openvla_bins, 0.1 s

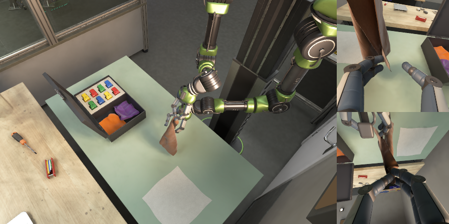R 40 23 1052, -38 85 36, 76 51 -41, 0, tips 0 -6 146, 12 4 147, -12 5 148. L 11 85 1221, -66 74 14, -66 -66 36, 39, tips 0 29 145, 12 -28 147, -12 -28 147. Base. Camera 2084, 3 -55 -83

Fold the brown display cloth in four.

128 128 128 128 128 128 0 128 128 128 128 128 128 128 128 128 128 128 128 128 128 128 80 128 128 128 128 128 128 128 128 128 128 128 128
